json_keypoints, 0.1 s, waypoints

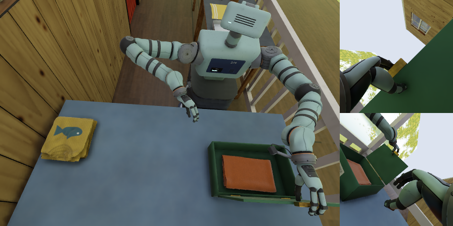R 473 -195 1023, 49 29 -82, 71 41 57, 43, tips 12 11 105, 18 67 105, 3 67 105. L 821 116 1140, 71 0 -70, -70 -1 -71, 39, tips 14 -20 105, 17 -72 106, 3 -71 105. Base. Camera 881 -317 1697, -53 2 -85, -5 100 5
{"right": {"points": [413.6, -229.7, 1121.4, 450.3, -208.0, 1004.9, 495.0, -182.0, 1040.8], "thumb": [12.2, 11.5, 104.6], "index": [17.8, 66.9, 105.2], "middle": [3.2, 67.1, 105.4]}, "left": {"points": [736.1, 115.7, 1225.0, 800.5, 115.9, 1119.5, 842.0, 116.3, 1161.3], "thumb": [13.8, -19.9, 104.8], "index": [17.4, -72.0, 106.1], "middle": [3.1, -70.9, 105.4]}, "base": [0.0, 0.0, 0.000]}

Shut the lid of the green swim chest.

{"right": {"points": [415.0, -227.2, 1121.2, 451.3, -206.9, 1004.3, 496.5, -181.0, 1039.8], "thumb": [12.2, 11.2, 104.6], "index": [17.7, 66.4, 105.3], "middle": [3.2, 67.3, 105.4]}, "left": {"points": [730.7, 117.6, 1225.6, 789.6, 117.6, 1115.1, 840.7, 118.1, 1165.8], "thumb": [11.8, -6.1, 104.3], "index": [17.7, -67.1, 104.5], "middle": [3.2, -67.4, 105.0]}}
